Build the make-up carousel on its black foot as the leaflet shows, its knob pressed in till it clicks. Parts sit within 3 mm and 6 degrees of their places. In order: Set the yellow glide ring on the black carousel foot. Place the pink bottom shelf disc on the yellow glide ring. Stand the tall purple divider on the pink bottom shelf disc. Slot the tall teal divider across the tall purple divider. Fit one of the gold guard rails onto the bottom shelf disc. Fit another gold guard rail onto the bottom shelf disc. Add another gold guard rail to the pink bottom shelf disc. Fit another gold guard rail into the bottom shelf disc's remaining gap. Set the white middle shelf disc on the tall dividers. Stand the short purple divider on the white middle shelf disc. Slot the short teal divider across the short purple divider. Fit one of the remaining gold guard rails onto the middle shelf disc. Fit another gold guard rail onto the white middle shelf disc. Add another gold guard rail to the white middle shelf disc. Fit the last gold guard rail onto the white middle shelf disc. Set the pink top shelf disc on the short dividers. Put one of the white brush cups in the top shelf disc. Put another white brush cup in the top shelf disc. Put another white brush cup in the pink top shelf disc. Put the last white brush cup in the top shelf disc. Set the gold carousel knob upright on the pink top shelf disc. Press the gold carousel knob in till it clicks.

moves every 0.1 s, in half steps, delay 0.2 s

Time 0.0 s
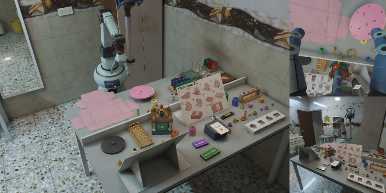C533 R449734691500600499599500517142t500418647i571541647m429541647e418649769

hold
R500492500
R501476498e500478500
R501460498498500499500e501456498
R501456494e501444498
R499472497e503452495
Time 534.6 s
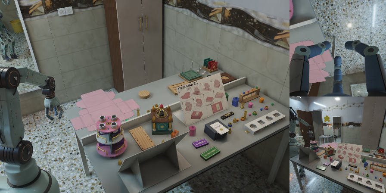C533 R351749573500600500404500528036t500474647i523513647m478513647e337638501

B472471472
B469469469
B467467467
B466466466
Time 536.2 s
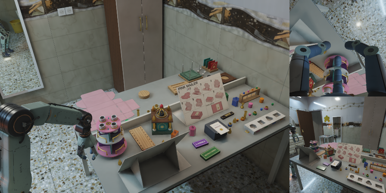C533 R420749483500600500423500563036t500474647i523513647m478513647e380638423

B475475476
B478477478
B481480481
B484484484
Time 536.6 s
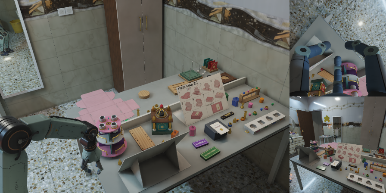C533 R430748461500600500428500570036t500474647i523513647m478513647e385638405

B487487487
B491490490
B494494494
B497497497
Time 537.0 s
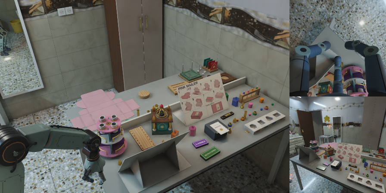C533 R435748447500600500432500573036t500474647i523513647m478513647e387638393

B502497495
B507493486
B512486475
B516478464
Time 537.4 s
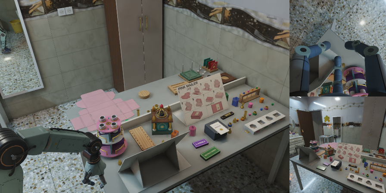C533 R436748443500600500433500574036t500474647i523513647m478513647e388638391

B521473454
B524469447
B526466441
B526464439
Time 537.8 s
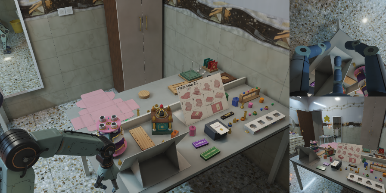C533 R454748435500600500441500581036t500474647i523513647m478513647e400638388

B526465440
B526466441
B523469446
B520473453
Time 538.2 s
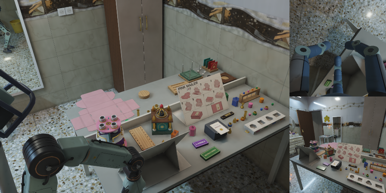C533 R483749417500600500457500590036t500474647i523513647m478513647e422638380

B517478462
B513485472
B508491483
hold
